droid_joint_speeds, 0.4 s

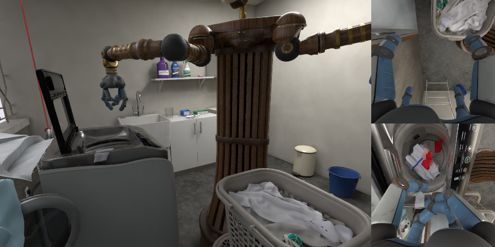R joints -7 89 88 115 91 92 -18, 446 -634 1194, 0 -1 -100, 1 100 -1, 45, tips 0 -30 175, -16 0 150, 0 35 179, 25 0 113. L joints 79 96 -79 105 -81 99 -63, 590 524 1310, 0 0 -100, 0 -100 0, 195, tips 0 110 179, 110 0 179, 0 -110 179, -110 0 179. Torso joints 490. Camera 1308 103 1328, -91 -35 -22, -35 94 -4

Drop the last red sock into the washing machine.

[-0.05, 0.03, -0.03, 0.03, -0.04, 0.02, 0.01, 0.77, 0.000, 0.000, 0.000, 0.000, 0.000, 0.000, 0.000, 0.000, 0.000, 0.000, 0.000, 0.000, 0.00, 0.00, 0.00, 0.00, 0.00, 0.00, 0.00, 0.00, 0.000, 0.000, 0.000, 0.000, 0.000, 0.000, 0.000, 0.000, 0.000, 0.000, 0.000, 0.000, 0.000]
